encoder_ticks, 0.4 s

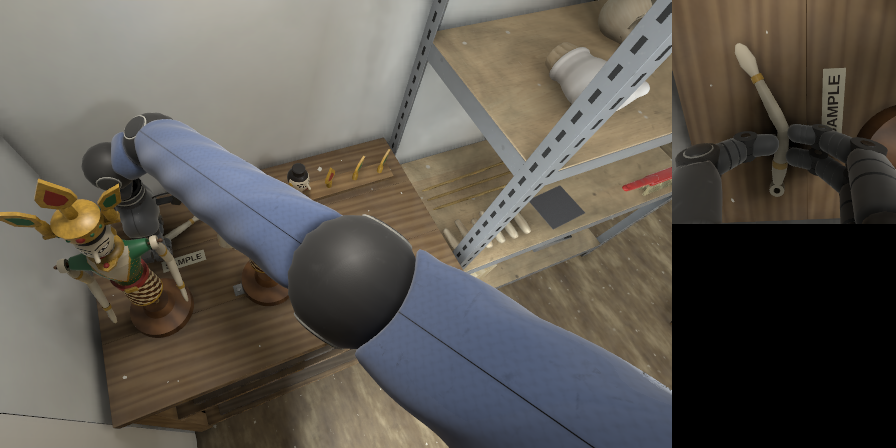R joints 59 -13 -33 15 -52 -62 -93, 954 122 8, 0 0 -100, -98 18 0, 8, tips 0 -18 158, 15 13 159, -15 13 160. Torso joints 837. Base. Camera 464 8 801, 41 -29 -87, -44 -89 9
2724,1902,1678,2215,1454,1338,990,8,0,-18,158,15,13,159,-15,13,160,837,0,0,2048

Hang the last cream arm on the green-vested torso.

2700,1939,1715,2352,1301,1274,1129,0,0,-14,156,15,11,158,-15,10,158,836,0,0,2048
